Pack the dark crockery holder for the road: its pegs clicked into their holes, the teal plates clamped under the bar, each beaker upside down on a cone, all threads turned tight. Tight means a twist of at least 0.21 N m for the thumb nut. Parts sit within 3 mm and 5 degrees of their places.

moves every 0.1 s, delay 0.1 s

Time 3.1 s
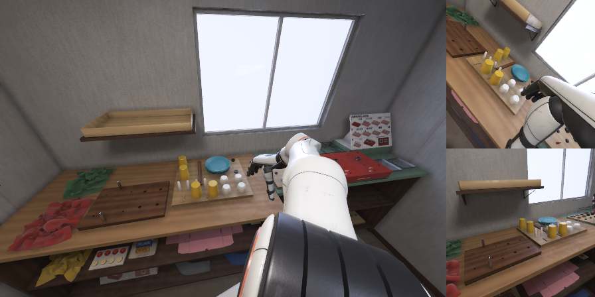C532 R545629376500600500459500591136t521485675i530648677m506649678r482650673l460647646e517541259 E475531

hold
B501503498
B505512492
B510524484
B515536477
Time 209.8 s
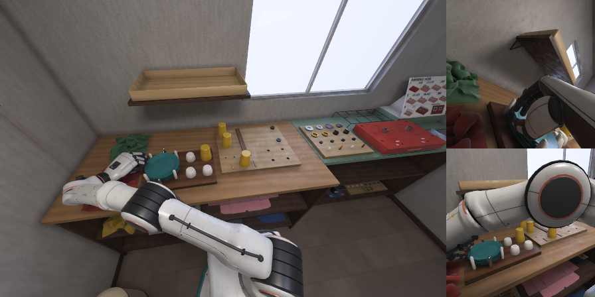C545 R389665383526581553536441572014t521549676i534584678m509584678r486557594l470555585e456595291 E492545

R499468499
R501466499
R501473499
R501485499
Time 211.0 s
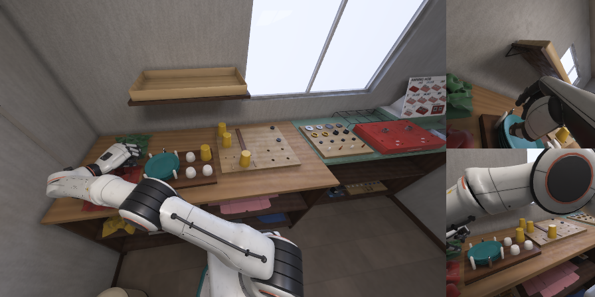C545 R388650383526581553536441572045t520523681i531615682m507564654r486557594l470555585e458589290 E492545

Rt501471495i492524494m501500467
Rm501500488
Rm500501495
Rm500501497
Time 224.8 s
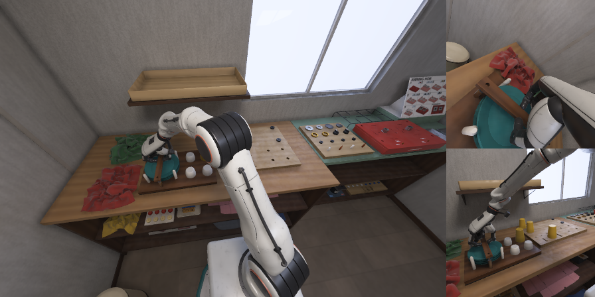C545 R414665388502598520401505484013t525542655i525588656m509565588r486561579l469560572e501556310 E492545

R501503499
R501504500
R501505499
R502505499
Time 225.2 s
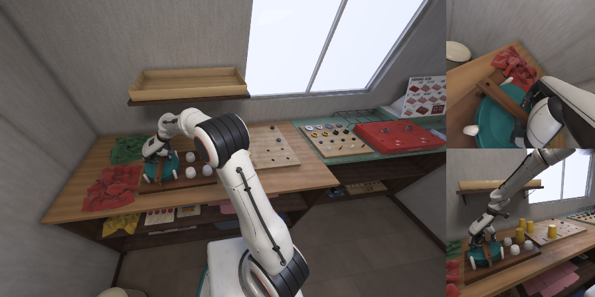C545 R414667389503598520401506484013t525542655i525588656m509565588r486561579l469560572e501557311 E492545

R501504499
R501504499
R501505499
R501503499
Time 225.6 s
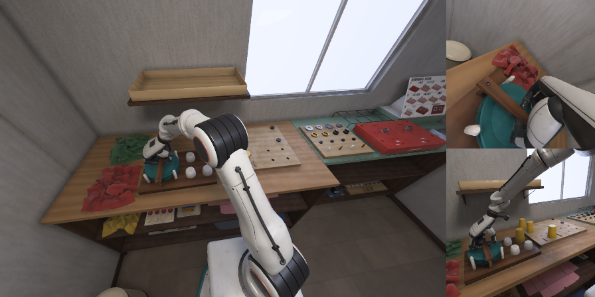C545 R415669388503598520401506484013t525542655i525588656m509565588r486561579l469560572e500558311 E492545

hold
Rt501508497m500499501
Rt501509497i501492497
Rt501510496i502491496
R502500500t500506498i501495498
Rt500501500i500499500m500501499
Rt500499500i500501500
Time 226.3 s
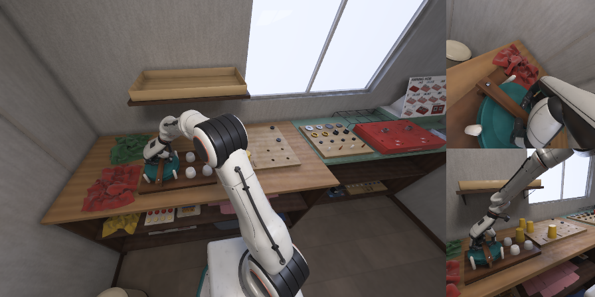C545 R415670389503598520401506484013t525542654i525588656m509564589r486561579l469560572e500558312 E492545

R501500499t500498500i500502500
Rt500497500i500502500
Rt500497500i500503500
Rt499493500i499508500m500498506r500499502l500499502
Rt499496500m500499508r500497509l501497507
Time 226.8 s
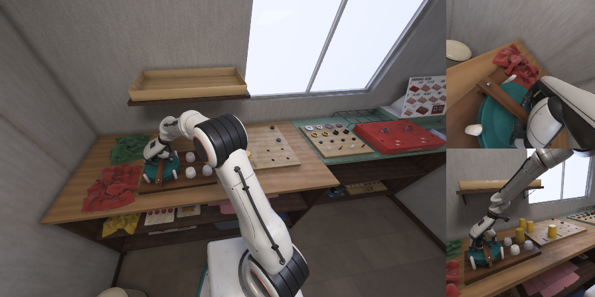C545 R415671388503598520401506484018t525539655i525591656m509565588r486561579l469560572e500558312 E492545

Rm500499508r500498506l500498505
Rm500500509r500498509l501498507
R501493499m500499508r500499507l500500504
R501480499m500499507r500499507l500500504
